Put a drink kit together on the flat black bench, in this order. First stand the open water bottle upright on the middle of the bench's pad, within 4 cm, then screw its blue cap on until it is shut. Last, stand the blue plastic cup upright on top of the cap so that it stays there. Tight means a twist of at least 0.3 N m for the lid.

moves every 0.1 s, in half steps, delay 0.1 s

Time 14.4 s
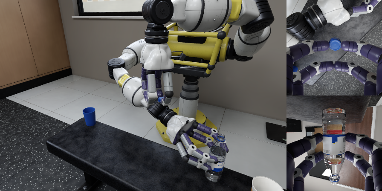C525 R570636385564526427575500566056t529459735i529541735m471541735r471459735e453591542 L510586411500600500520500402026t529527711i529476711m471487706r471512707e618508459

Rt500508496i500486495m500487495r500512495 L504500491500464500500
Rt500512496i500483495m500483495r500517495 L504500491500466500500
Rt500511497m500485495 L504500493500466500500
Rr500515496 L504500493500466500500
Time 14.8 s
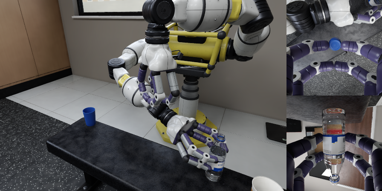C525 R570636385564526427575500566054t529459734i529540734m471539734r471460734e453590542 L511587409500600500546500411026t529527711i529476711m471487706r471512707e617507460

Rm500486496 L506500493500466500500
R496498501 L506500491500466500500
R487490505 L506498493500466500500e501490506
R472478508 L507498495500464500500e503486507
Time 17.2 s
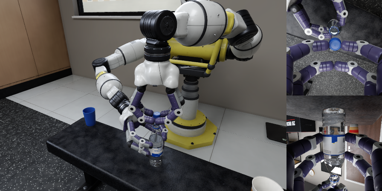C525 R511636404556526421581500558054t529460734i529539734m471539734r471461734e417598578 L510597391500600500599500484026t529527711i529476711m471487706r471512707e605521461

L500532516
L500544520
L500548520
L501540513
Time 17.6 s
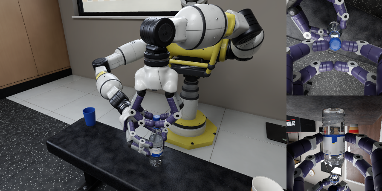C525 R511636404556526421581500558054t529460734i529539734m471539734r471461734e417598578 L510603394501600500599499484026t529527711i529476711m471487706r471512707e608520459

L501528504
L500518500
L500514500
L500508500
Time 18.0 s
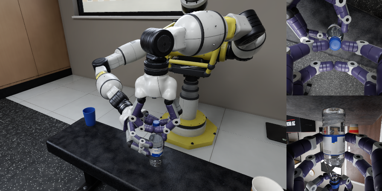C525 R511636404556526421582500558054t529460734i529539734m471539734r471460734e417598578 L510610396501600500599499484026t529527711i529476711m471487706r471512707e611521457

hold
hold
L496504501500518500500t500490496i500515493m500505498r500495497
L489504504500540500500t500487494i500520490m500510495r500490495
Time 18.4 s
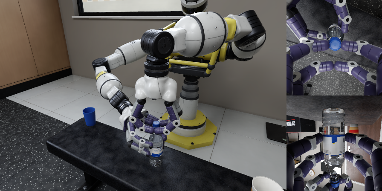C525 R511636404556526421581500558054t529460734i529539734m471539734r471460734e417598578 L510611396500600500599500484025t529527710i529476710m471487706r471512707e611521457

L484504507500560500500r500491495
L481504510498578500500i500520490
L483504513498586502500t500487494
L484502517500584500500
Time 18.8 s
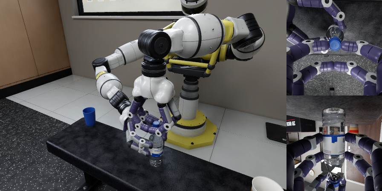C525 R511636404556526421582500558054t529460734i529539734m471539734r471460734e417598578 L507611397500600500582500443025t529527710i529476710m471489706r471510706e609524457

L488504518500584500500
L489504520500586500500
L496504520500584502500
L497504522500584502500e512494490
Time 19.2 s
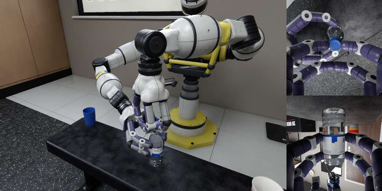C525 R511636404556526421582500558054t529460734i529539734m471539734r471460734e417598578 L505611401500600500530500404025t529527710i529476710m471489706r471510706e608526456

L501504521500582500500
L503504521500586500500
L508504518500584500500
L511504517502584500500
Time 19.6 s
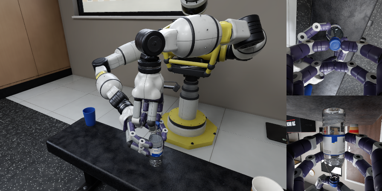C525 R511636404556526421582500558054t530460734i529539734m471539734r471460734e417598578 L505611406500600499465500406025t529527710i529476710m471489706r471510706e612525455

L515504516502584500500
L517504514502586500500
L518504510502582500500e524504485
L519504506502584500500e524506485
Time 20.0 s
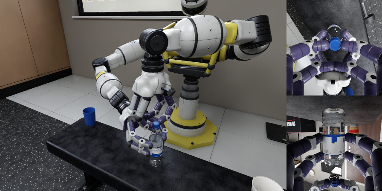C525 R511636404556526421582500558054t530460734i529539734m471539734r471460734e417598578 L508611409500600499415499448025t529527710i529476710m471489706r471510706e619525451

L520504502502584498500e521508488
L523504499502586498500
L521502497502584500500
L520504492502586500500
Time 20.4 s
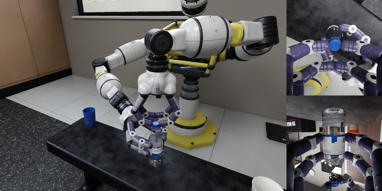C525 R511636404556526421582499558054t530460734i529539734m471538734r471460734e417598578 L512611410500600499401500511025t529527710i529476710m471489706r471510706e625526448

L517504489502584498500
L517504487500584498500
L516504485500584498500
L512504482500586498500e501512496
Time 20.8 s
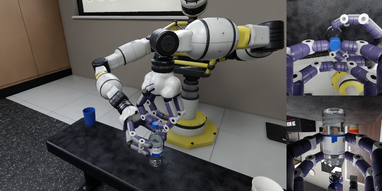C525 R511636404556526421582499558054t530460734i529539734m471538734r471460734e417598578 L517611408499600500428500569025t529527710i529476710m471489706r471510706e629529445

L506504481500584498500e494510501
L504504480500582498500
L502504480500574498500
L500504484498560500500
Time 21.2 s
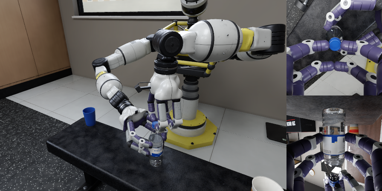C525 R511636405556526421582500558054t530460734i529539734m471538734r471460734e417598578 L519611404499600501486499599025t530527710i529476710m471489706r471510706e630532444

L498504489498544500500
L498504491498536498500
L497504493498526498500
L499504496498518498500
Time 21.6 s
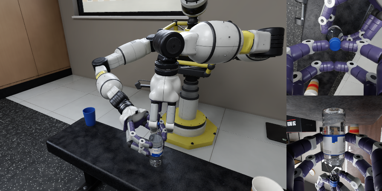C525 R511636404555526421582500557054t530460734i529539734m471539734r471461734e417597578 L518611401499600501523499597024t530527710i529477710m471489706r471510706e628535444

L500504498498510500500
hold
hold
L500504500500506498500
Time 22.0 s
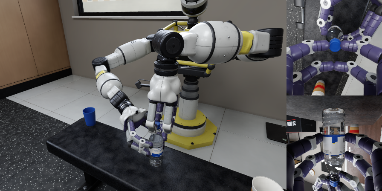C525 R511636404555526421582500557054t530460734i529539734m471539734r471461734e417596577 L518611401499600500531500595024t530527710i529477710m471489706r471510706e628535444

L500504498500512498500
L499504496498516500500
L499504496498518500500
L499504496498518500500
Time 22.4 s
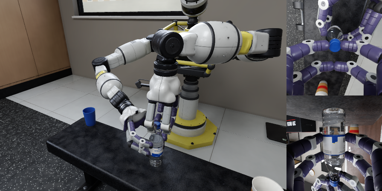C525 R511636404555526421582500557054t529460734i529539734m471539734r471461734e417596577 L518611400500600500537500593024t530526710i529477710m471489706r471510706e627535444

L499504496500514500500
hold
Rt500509498i500483495
hold
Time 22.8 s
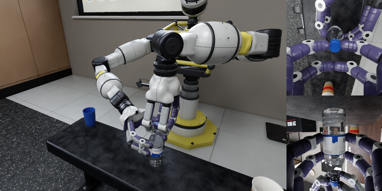C525 R511636404555526421582500557054t530460734i529540734m471539734r471461734e417596577 L518611400499600501545500590024t530526710i529477710m471489706r471510706e627536444

L502504498498504498500
hold
hold
L502502498t500490496i500515494m500506497r500494497
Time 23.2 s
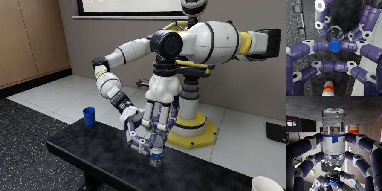C525 R511636404555526421582500557054t530460734i529540734m471539734r471461734e417596577 L518611400500600500545500589024t530526710i529477710m471489706r471510706e626536444

Lt500497498i500505498m500502499r500498499
Lt500501500i500499500m500499500r500501500
Lt500503500i500497500m500497500r500503500
Lt500505500i500496500m500495500r500505500
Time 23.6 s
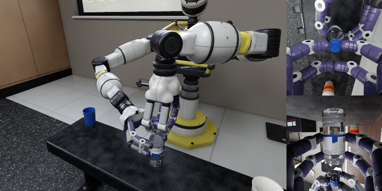C525 R511636404555526421582500557054t529460734i529539734m471539734r471461734e417596577 L518611400500600500545500589026t530527711i529476710m471489706r471511706e626536444

L502500500500500500500t500508502i500491500m500485502r500516502
L502498502500494500500t500505500i500491500m500485504r500516504
L501494504500486500500t500499499i500497500m500488503r500512503
L501494504500478500500t500496499i500502500m500494502r500506502
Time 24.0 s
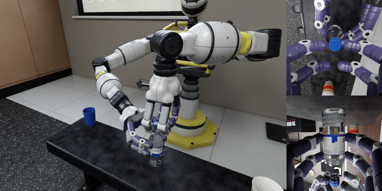C525 R511636404556526421582500558054t530460734i529539734m471539734r471461734e417597578 L518611400500600500544500590042t530535712i529468710m471476708r471524708e627535444

L503494507500474500500m500497501r500503501
L502492509500472500500
Re500502500 L502492509500472500500e503486503
L501494506502478500500
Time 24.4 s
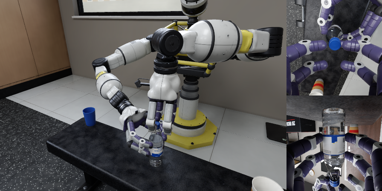C525 R511636404556526421581500558054t529460734i529539734m471539734r471461734e417598578 L518610401500600500525500597036t530531711i529469710m471470710r471530710e628534444

L499498504502484500500
hold
L500500500
hold
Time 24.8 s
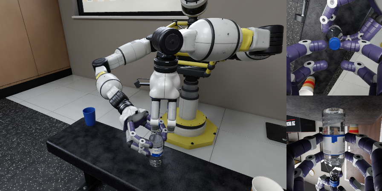C525 R511636404556526421581500558054t529460734i529539734m471539734r471461734e417598578 L519609402500600500512500599036t530531711i529469710m471470710r471530710e628533444

hold
L502502500t500495500i500504501m500504501r500496501
hold
Lt500495500i500505500m500505500r500495500
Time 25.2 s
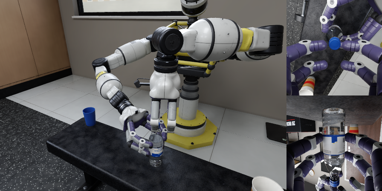C525 R511636404556526421581500558054t529460734i529539734m471539734r471461734e417598578 L519609402500600500513500599034t530530711i529470710m471471710r471530710e628533444

Lt500497500i500506500m500505500r500495500
Lt500502500i500505500m500505500r500495500
Li500500499m500505500r500495500
Lm500505500r500495500
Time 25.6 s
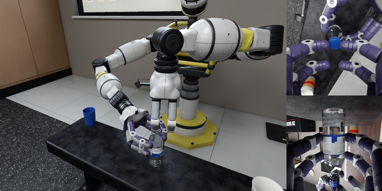C525 R511636404556526421581500558054t529460734i529539734m471539734r471461734e417598578 L519609402500600500513500599025t530526711i529476711m471477711r471523711e629533444

L500502500m500505500r500495500
Lm500505500r500495500
Li500500501m500505500r500495500
Lm500505500r500495500
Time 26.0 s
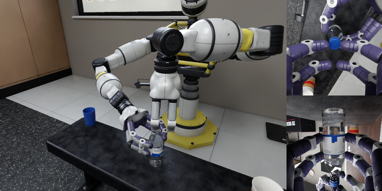C525 R511636404556526421581500558054t529460734i529539734m471539734r471461734e417598578 L519609402500600500513500599028t530528711i529475710m471483711r471517711e628533444

Lm500505500r500495500
Lm500505500r500495500
Lt500494499i500505498m500504498r500496498
Lt500489496i500513494m500510493r500490493
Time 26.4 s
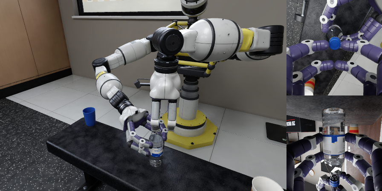C525 R511636404556526421581500558054t529460734i529539734m471539734r471461734e417598578 L519609402500600500513500599028t530528711i529475711m471488711r471512711e628533444

Lt500489496i500514494m500511493r500488493
L500504500t500493497i500510496m500507496r500493496
L500508500
L500512498500504500500m500507496r500493496
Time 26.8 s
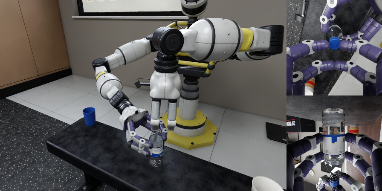C525 R511636404556526421581500558054t529460734i529539734m471539734r471461734e417598578 L519609402500600500513500599023t530524710i529476711m471490709r471510709e629533444

L500514498500508500500t500493497i500511495m500508496r500492496
L501514496500516498500
L499514494498524498500t500492497i500513494m500509495r500491495
R500500500500500500500 L499514494498528498500
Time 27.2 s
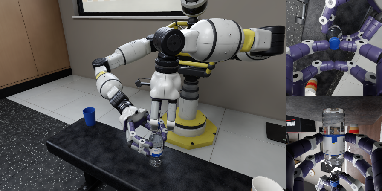C525 R511636404556526421582500558054t529460734i529539734m471539734r471461734e417598578 L519609402499600500519500598023t530524710i529476710m471490709r471510709e629533444

L499514494499528496500t499491496i500514494m500511494r500489494
L500514492499528496500
L499514494498528498500i500515493m500512493r500488493
L501514494498524498500t500490496i500516493m500513493
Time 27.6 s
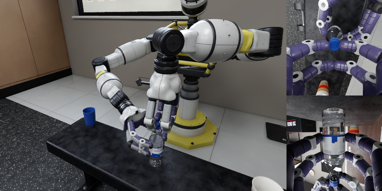C525 R511636404555526421582500557054t529460734i529539734m471539734r471461734e417596577 L518609400499600500539500592022t529524710i529476710m471490709r471510709e628534444

R498500502 L499514494498520498500
L501514496499512496500t500489495i500517492m500514492r500486492
L503514497
Lt500488494i500519491m500515491r500485491
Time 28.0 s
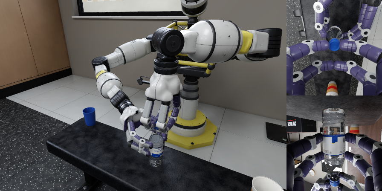C525 R511636404555526421582500557054t530460734i529539734m471539734r471461734e417595577 L517609400499600501551500586023t530524710i529476710m471490709r471510709e627535444

hold
Rt500507498i500488496m500489497r500511497 Lt500491495i500515493m500512493r500488493
Rt500502499i500496499m500496499r500504499 L505510497t500497499i500505498m500504498r500496498
Rt500499500i500501500m500501500r500499500 L505504497t500501500i500499500m500499500r500501500
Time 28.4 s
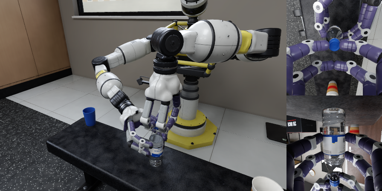C525 R511636404555526421582500557054t530460734i529539734m471539734r471461734e417595577 L517609400499600501551500586023t530524710i529476710m471490709r471510709e626535445

R497500503t500497500i500503500m500503500r500497500 L502502498t500503500i500497500m500497500r500503500
Rt500495500i500504500m500504500r500495500 L502500498t500506500i500494500m500495500r500505500
R500500502t500483500i500517500m500517500r500483500 Lt500515503i500483510m500482500r500518500
R500500502t500486500m500518499 L500496500t500511502i500488504m500478501r500522501
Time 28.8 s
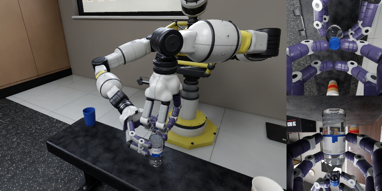C525 R511636405555526421582500557061t530456734i529543734m471543735r471457734e417596578 L518609399500600500552500586029t530528710i529473710m471487709r471513709e626535445

R490500516i500511500m500512500r500489500 L500482500t500504501i500496498m500482501
R478498534m500503500 L504464501t500498499i500502494
R464494551 L523448505
R455492564 L549444509t500499499r500501500
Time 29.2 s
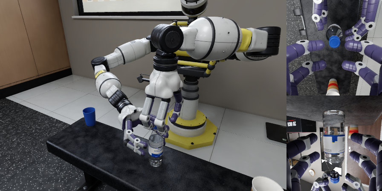C525 R508636408555526421582500557089t530443734i529558734m471559734r471442734e414596581 L518605399500600500552500585047t530537712i529464711m471465710r471534710e626533445

R450490569502498500500 L575462515r500501500e586466482
R448490568505496503500e463498572 L592484519e606480477
R438480564512494509500e465480566 L600494518e610494478
R429470560520494513500e467446554 L598494518e602496486
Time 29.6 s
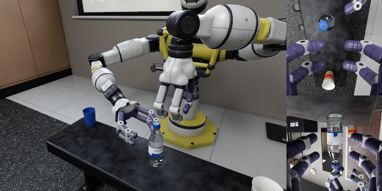C525 R497634423554528421582500557090t530442734i529558734m471558734r471442734e405592597 L533597402500600498552502585046t530536711i529464710m471465710r471536710e645526441

R421460560527492518500e470418544 L600492518
R421458558530492521500 L598492518
R415464557532492522500 L599496516507500497500
R416462555532492522500 L593494517
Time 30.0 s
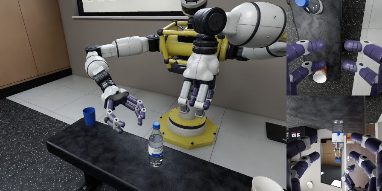C525 R480627437552547428581501559090t530442734i529558734m471558734r471442734e398575608 L555595407499600497552503585046t530536711i529464710m471465710r471536710e669525439

R416464555532492524500 L580494516
R415466557532492524500 L569498513
R415472559532494524500 L547498509e534496506
R411478558530494523500e503436503 L530500505
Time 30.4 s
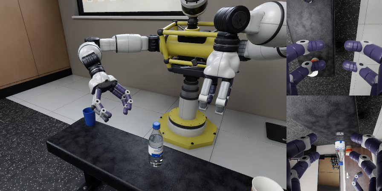C525 R461620450546568443578500563090t530442734i529558734m471558734r471442734e396561613 L573594410498600498552503585046t530536711i529464710m471465710r471536711e687526439

R415486557528494523500 L514500503
R413490558528494523500 L504500501
R413500560526496522500
R413508560524496520500
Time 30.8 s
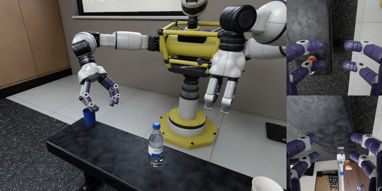C525 R442617464536583458576501565090t530442734i529558734m471558734r471442734e396551616 L577593411499600500552501585046t530536711i529464710m471465710r471536711e691525440

R411510560524496520500
R417514557522496519500e503472503
R429514550519498517500
R437510543517498514500
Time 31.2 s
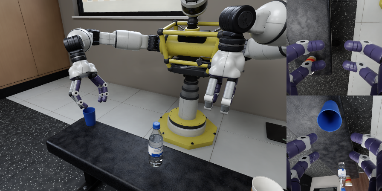C525 R423620478525593472574500568090t530442734i529558734m471558734r471442734e395547619 L577594411500600500552500585046t530536711i529464710m471465710r471536711e690525440

R457508529514498511500 L500500500
R474506517508498508500
R488502508505500505500
hold
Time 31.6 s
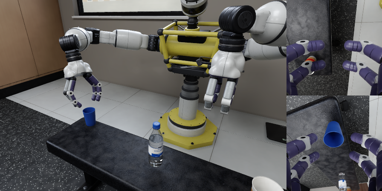C525 R412622485519596480573500569090t530442734i529558734m471558734r471442734e395545620 L577594411500600500552500585046t530536711i529464710m471465710r471536711e690525440

R500500500
R500500500502500502500
R500504500
R503516497
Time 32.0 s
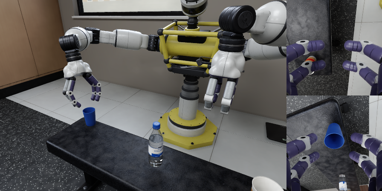C525 R411622486518596481573500568090t530442734i529558734m471558734r471442734e395544620 L577594411500600500552500585046t530536711i529464710m471465710r471536711e690525440

R506530493
R508548490
R511558488
R510556490e500516492
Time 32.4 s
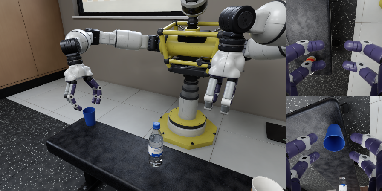C525 R413629484518597481573500568090t530442734i529558734m471558734r471442734e396547618 L577594411500600500552500585046t530536711i529464710m471465710r471536711e690525440

R508546492e500514492
R506532493e499512494
R503522497e500504502
R502510498e500502502
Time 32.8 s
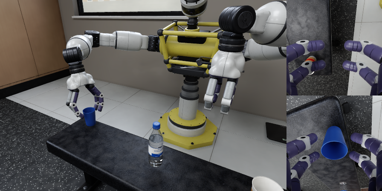C525 R414639482518597482573500568090t530442734i529558734m471558734r471442734e396550616 L577594411500600500552500585046t530536711i529464710m471465710r471536711e690526440

hold
hold
hold
Rt500505500i500494500m500494500r500506500
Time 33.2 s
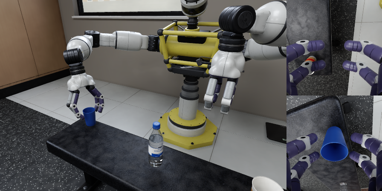C525 R415640482518597481573500568090t530442734i529558734m471558734r471442734e396551616 L577594411500600500552500585046t530536711i529464710m471465710r471536711e690526440

Rt500511500i500488500m500488500r500512500
Rt500511500i500488500m500488500r500512500
Rt500511500i500488500m500488500r500512500
Rt500511500i500488500m500488500r500512500
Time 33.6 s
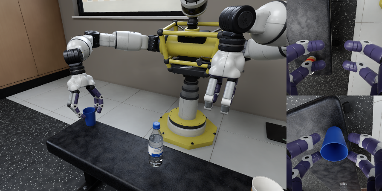C525 R415640482518597481573500568070t530452734i529548735m471548735r471452734e396551616 L577594411500600500552500585046t530536711i529464710m471465710r471536711e690526440

Rt500511500i500488500m500488500r500511500
Rt500511500i500488500m500488500r500511500
Rt500511500i500493500m500488500r500501500
Rt500500499i500497499m500497499r500503499
